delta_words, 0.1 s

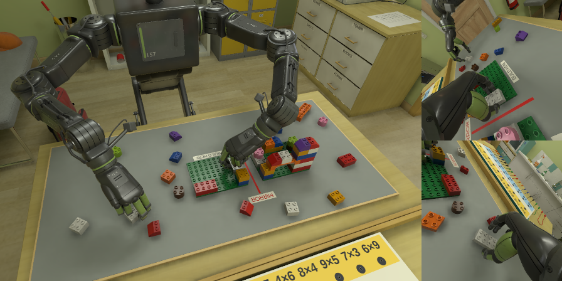R -192 623 371, -1 100 1, 74 1 -67, 47, tips 15 16 125, 24 78 125, 6 78 125, -10 40 66, -21 39 59. L 83 634 529, -2 100 0, 96 2 27, 27, tips 15 -26 123, 23 -69 125, 6 -69 125, -10 -43 56, -22 -42 51. Base. Camera 673, 1 71 70, 100 -1 0

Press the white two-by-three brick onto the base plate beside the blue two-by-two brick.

R left 1 down 11 tipaway 0 close 8t501507499i500496499m500496499r500500500l500500500 L up 6 away 1 tipaway 0 open 1t500501500i500499500m500499500r500500500l501500500 B500500500
